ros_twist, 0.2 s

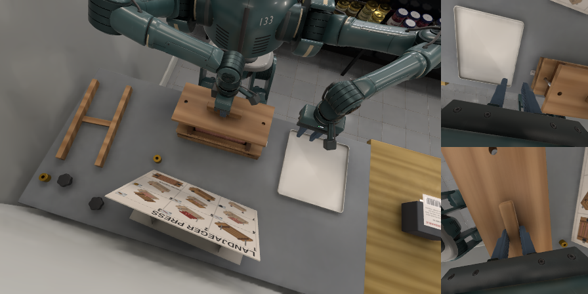R 341 -8 172, 0 -1 -100, 100 -9 0, 22. L 388 258 201, 0 0 -100, -12 -99 0, 30. Base. Camera 729 18 835, -36 -2 -93, -20 98 6

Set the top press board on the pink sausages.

right_twist: {linear: {x: 0.000, y: 0.011, z: -0.009}, angular: {x: 0.00, y: 0.00, z: 0.00}}
right_gripper: {position: 0.000}
left_twist: {linear: {x: 0.000, y: 0.000, z: 0.000}, angular: {x: 0.00, y: 0.00, z: 0.00}}
left_gripper: {position: 0.030}
cmd_vel: {linear: {x: 0.000, y: 0.000}, angular: {z: 0.00}}
